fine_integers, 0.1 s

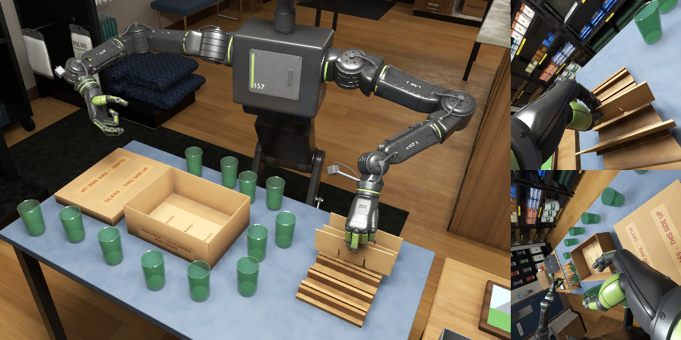R 374 -391 295, 2 100 -1, 57 -1 -82, 64, tips 15 7 124, 24 86 126, 6 86 125, -10 40 66, -22 39 60. L 468 343 114, 7 11 -99, -99 9 -6, 0, tips 15 -38 124, 24 -51 125, 6 -53 125, -10 -43 56, -22 -42 51. Base. Camera 1361 344 981, -77 -24 -60, -32 95 3
37418,-39146,29481,-15280,-4651,-4905,6372,1509,740,12433,2381,8610,12579,637,8614,12548,-992,4011,6591,-2159,3891,5955,46800,34268,11359,-20407,22181,572,0,1461,-3827,12386,2359,-5092,12543,589,-5298,12502,-978,-4296,5552,-2197,-4152,5106,0,0,0

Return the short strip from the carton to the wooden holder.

37413,-39145,29488,-15277,-4651,-4901,6369,1515,749,12435,2378,8627,12579,633,8625,12547,-1000,4022,6527,-2119,3907,5922,46799,34303,10860,-20417,22193,569,20,1549,-4837,12051,2160,-4476,12241,557,-4791,12249,-991,-4274,5556,-2143,-4110,5201,5,8,-1
